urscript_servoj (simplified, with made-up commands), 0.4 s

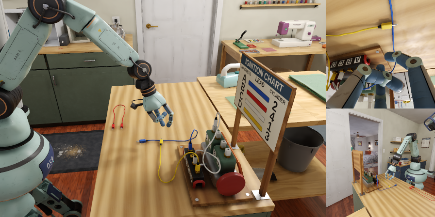R joints -4 26 105 -24 24 -16, 557 2 970, 34 -13 -93, 73 66 18, 26, tips 0 28 103, 15 8 146, -15 9 146. Torso joints 292. Base. Camera 452 -806 1514, 11 86 -50, 99 -13 -1
servoj([-0.0731, 0.4505, 1.8404, -0.4161, 0.4235, -0.2757])
rq_move(208)
set_thumb([0.000, 0.028, 0.103])
set_index([0.015, 0.008, 0.146])
set_middle([-0.015, 0.009, 0.146])
set_torso([0.292])
set_base([0.000, 0.000, 0.0000])

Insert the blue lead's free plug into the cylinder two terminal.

servoj([-0.2189, 0.6518, 1.5281, -0.4507, 0.8865, -0.4798])
